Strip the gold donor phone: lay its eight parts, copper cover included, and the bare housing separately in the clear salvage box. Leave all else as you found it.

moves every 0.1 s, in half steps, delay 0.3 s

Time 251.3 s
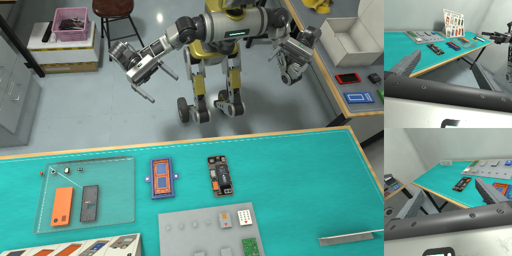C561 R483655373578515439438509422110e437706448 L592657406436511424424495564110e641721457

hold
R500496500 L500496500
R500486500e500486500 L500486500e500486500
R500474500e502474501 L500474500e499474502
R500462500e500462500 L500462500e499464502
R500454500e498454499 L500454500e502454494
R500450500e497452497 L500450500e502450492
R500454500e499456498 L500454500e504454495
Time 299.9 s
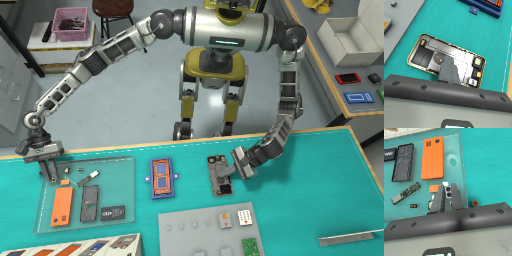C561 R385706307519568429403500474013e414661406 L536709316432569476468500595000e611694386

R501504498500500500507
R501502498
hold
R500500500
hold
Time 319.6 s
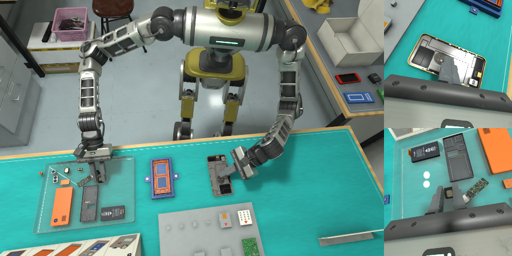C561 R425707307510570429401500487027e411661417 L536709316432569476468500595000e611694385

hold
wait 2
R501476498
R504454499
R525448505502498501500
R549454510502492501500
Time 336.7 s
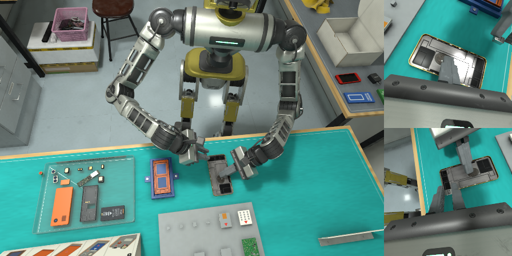C561 R516694329570572501502500400016e433673385 L536709316432570477468500595000e611694385

R399500482500536500500 L506468500
R397502482500536500500 L508470502500502500500
R397502482501536498500 L510472503
R399502482501536498500 L514474502
R399500482500536500500e473474548 L520476504500502500500
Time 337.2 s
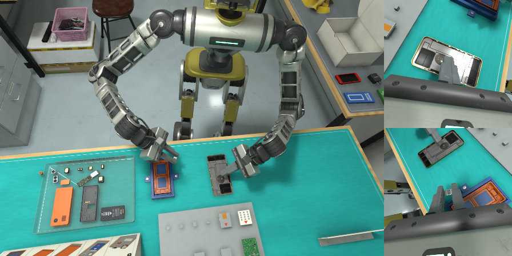C561 R488693324566571478468500405016e418666401 L537703316433571478468500595000e612692383

R397500480498536499500 L523476507
R397502482498536499500 L527476508500504500517
R397502482500538500500 L529478507
R397502482500538500500 L531478507500502500531e516494503
R397500482500536500500 L531478509500502500500e515494505
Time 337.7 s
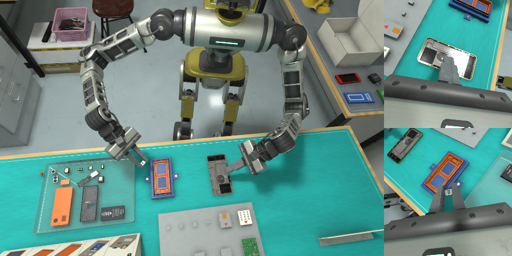C561 R459693319556570456437500422016e411658414 L542696318433571479470500595000e617690382

R397500482500536500500 L531480509501504498517e518492503
R398504484499536502500 L531480507
R398508484499536502500 L531480507500502500517
R399512482498530499500 L533480510500504500500
R405520484498522499500 L533480510500504500512
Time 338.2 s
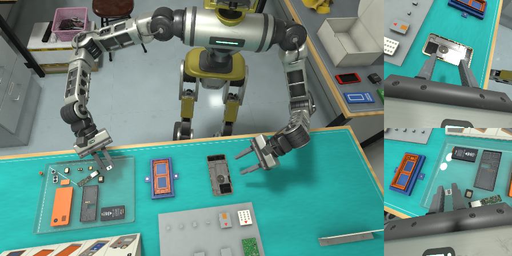C561 R431693314537570439414501449016e407651420 L551690320433571481472500596051e622688383

R426530488500514500500 L531480507
R452536492 L531482509500502500500
R478544496 L531484509502504501500
R494544498 L527484506
R500534500 L524486505500502500500
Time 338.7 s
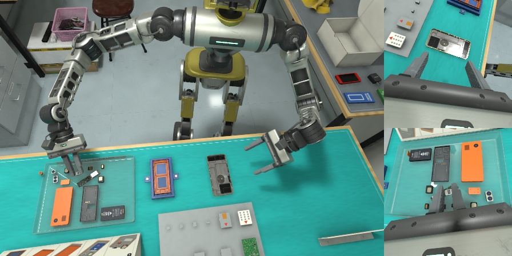C561 R406699310523569432405501468016e409655417 L560684322432571482474500597080e628685384

R502518501 L519490506
R502508501 L515492505
R499504502500500500510 L512494503
R499504502500500500507 L506496502
hold
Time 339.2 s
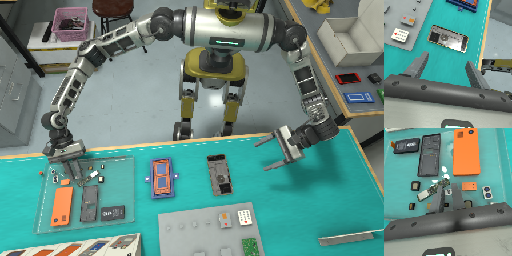C561 R405707309523569432405500468016e411659416 L567680324432571484477500597080e632683385

R501498498
hold
hold
hold
hold
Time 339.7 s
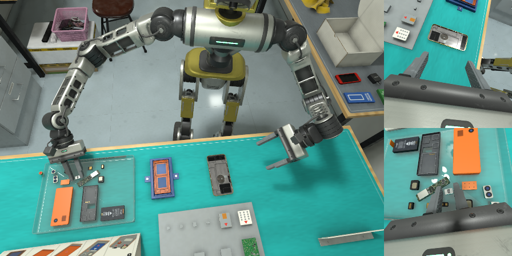C561 R405707309523569432405500468023e411659416 L568679325432571484477500597080e632682386

hold
R501498502
hold
R500500500
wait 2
R500476500
R504452499
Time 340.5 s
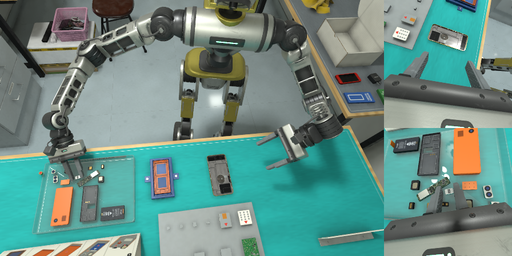C561 R405707309523569432405500468023e411659416 L568679324432571484477500597080e632682386

R525446501
R548454502
R573466501502502501500
R594476499504504501508
R602486499504504501500
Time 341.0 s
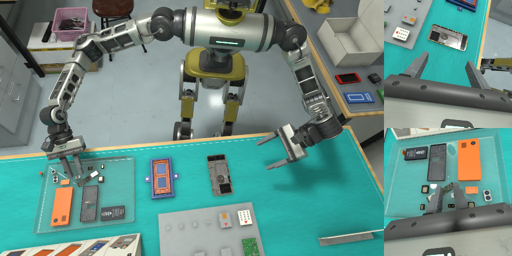C561 R410697310523569432405500468023e408653418 L568679324432571484477500597080e632682386

R602494499502504501508
R604498500502504499500
R604500502504506499508
R602500499504506499500
R602500499504504501508
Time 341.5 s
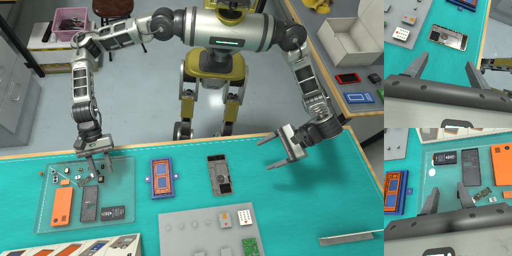C561 R438693310519572433404500472039e408653416 L568679325432571484477500597080e632682386

R602500499504504501500
R602500499504506501508
R602500499
R602500499502504499508
R604500502504506499500
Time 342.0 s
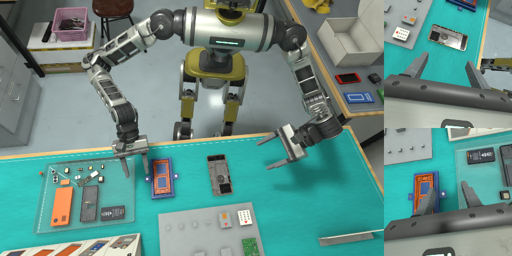C561 R467693310515574435403500477063e418667403 L568679324432571484477500597080e632682386

R604500502504506501509
R604500500504504501500
R602502499504504501508
R602502499504504501500
R604504500504504499504e572496442
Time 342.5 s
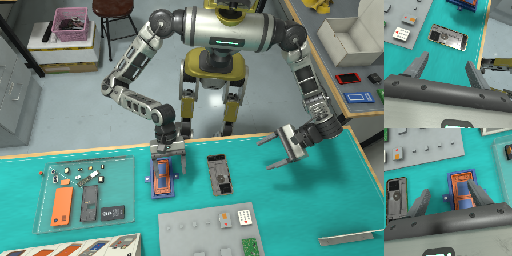C561 R496693310512576437402500482080e437678386 L568679324432571484477500597080e632682386

R604506502502504499500e558472438
R598510500502504501500e554462439
R585520500e550464450
R570528502e539472466
R548532502e525478478 L500500500
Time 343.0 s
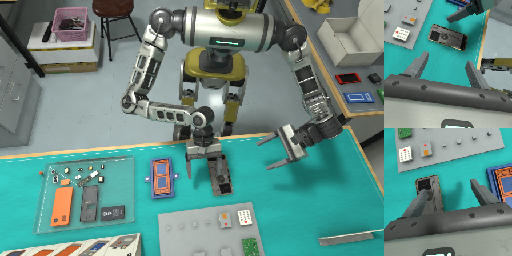C561 R524695310509578438401500486092e456675370 L568679324432571484477500597080e632682386

R529530500e513484485
R513522500e503488490
R504512499e497490495
R500506500
hold
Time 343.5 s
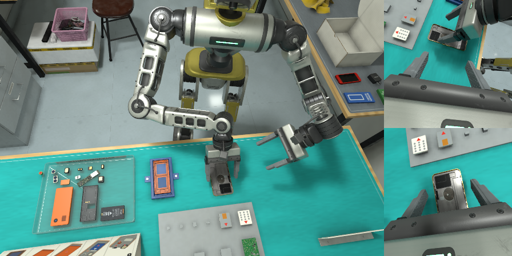C561 R536702310508578439401500486092e463669364 L568679324432571484477500597080e632682386

hold
hold
R499510502e498498499
R499522502e497496497
R500524500e497496497
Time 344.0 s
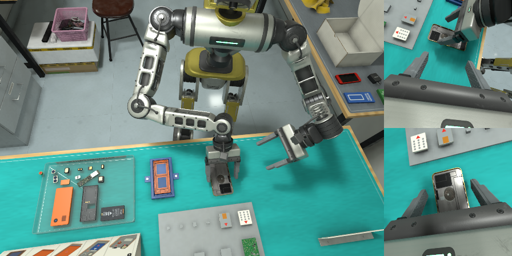C561 R536703310509578439401500486092e463669364 L568679324432571484477500597080e632682386

R500520500e499496498
R500514500e500498500
R500510500
hold
hold
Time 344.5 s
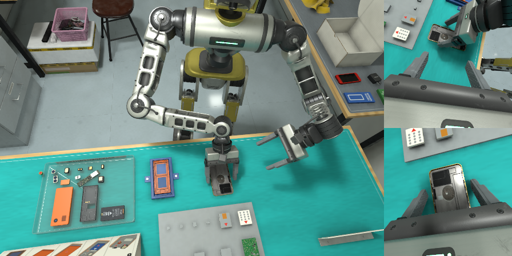C561 R536708310509578439401500486092e462668363 L568679324432571484477500597080e632682386

R500500500500500500460
R500500500500500500460
R500500500500500500460
R500500500500500500490
R500498500500500500490
R500494500500500500490
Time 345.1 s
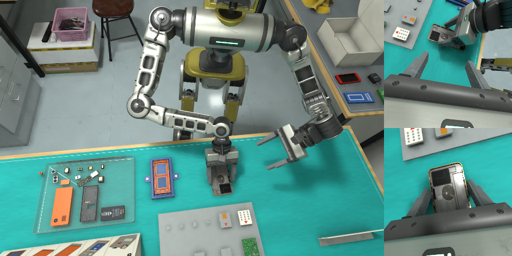C561 R536709310509578439401500486077e462668363 L568679324432571484477500597080e632682386

R500488500
R500478500
R500472500
R500466500
R500466500
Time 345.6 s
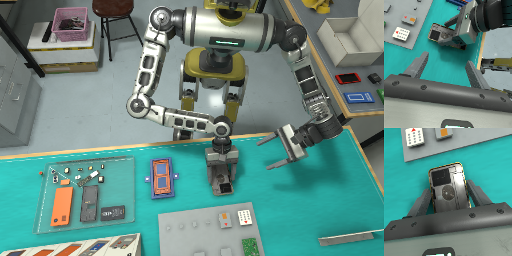C561 R536706310509578439401500486077e462667363 L568679324432571484477500597080e632682386

R502478501
hold
hold
hold
R480488498
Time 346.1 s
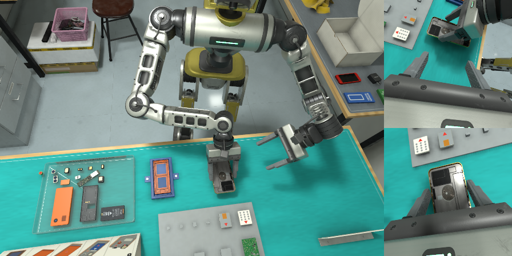C561 R536700311509579439401500486077e462664361 L568679324432571484477500597080e632682386

R459476496
R435470493
R417470492
R404474492
R398480491
R398488491
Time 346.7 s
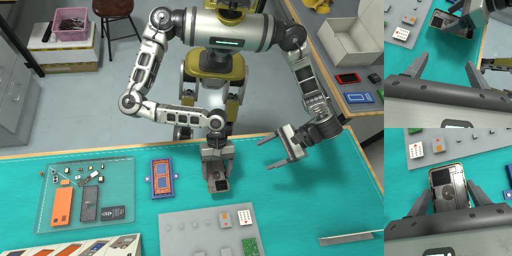C561 R525695309509578439401500486077e450661364 L568679324432571484477500597080e632682386

R398494491
R397496490e430474552
R397498490502502501500e436472554
R397498490e444474556
R396500492e449476558
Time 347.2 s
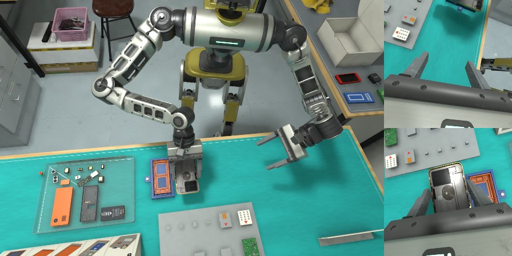C561 R497691307509578439401500486077e428655377 L568679324432571484477500597080e632682386

R398500491e454476557
R398502491
R397504490
R398510491
R404520492
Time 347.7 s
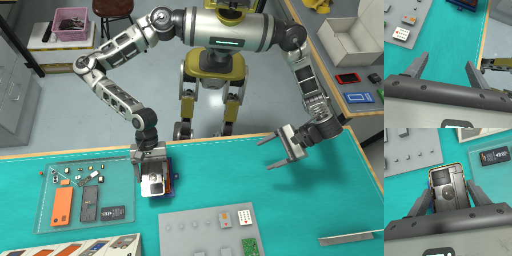C561 R469691304508579439401500487077e415649392 L568679324432571484477500597080e632682386

R414530493
R441540495
R470550497
R490550499
R498544499
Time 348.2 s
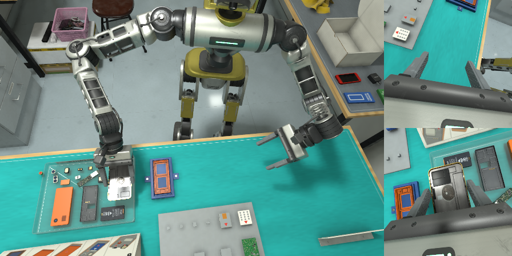C561 R443696302508579439401500487077e410646401 L568679324432571484477500597080e632682386

R502532501
R502518501
hold
R500502500500500500510
R500500500500500500507
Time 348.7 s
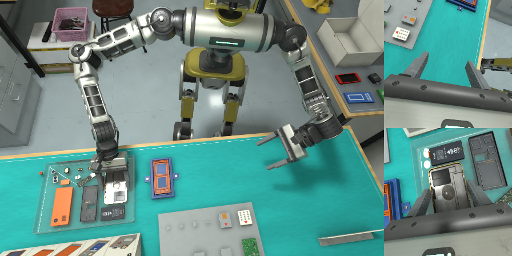C561 R441708301508579439401500487077e411650401 L568679324432571484477500597080e632682386

R500500500
hold
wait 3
R499478502
R499454504
R500434508
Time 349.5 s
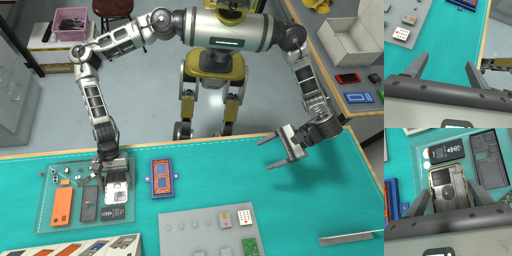C561 R441708301508579439401500487084e411650401 L568679324432571484477500597080e632682386

R499424516500500500505
R495418530
R494416542500500500509
R495424546
R496434543
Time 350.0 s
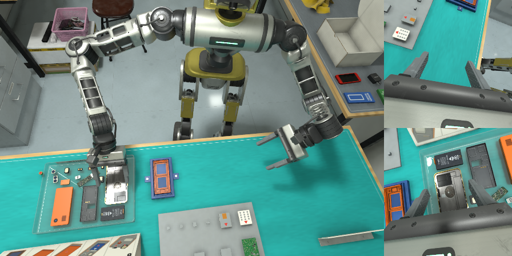C561 R440692304508579439401500487089e408643406 L568679324432571484477500597080e632682386

R496450534
R497468524
R497484512
hold
hold
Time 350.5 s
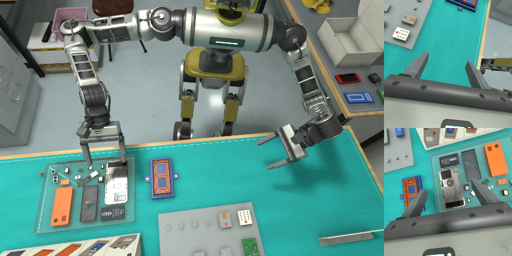C561 R439674316508579439401500487095e405636416 L568679324432571484477500597080e632682386

hold
hold
hold
hold
hold
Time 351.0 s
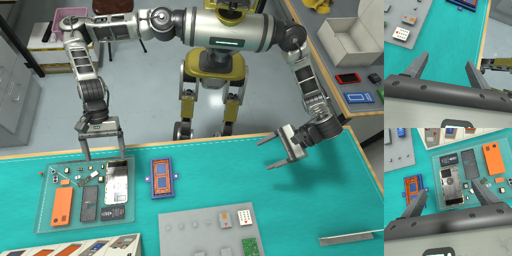C561 R438673316508579439401500487095e405635416 L568679324432571484477500597080e632682386

hold
hold
hold
hold
hold
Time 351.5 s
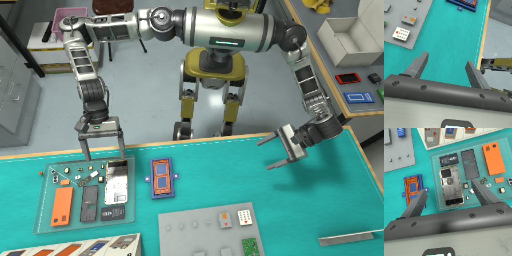C561 R438673316508579439401500487095e405635416 L568679324432571484477500597080e632682386

done
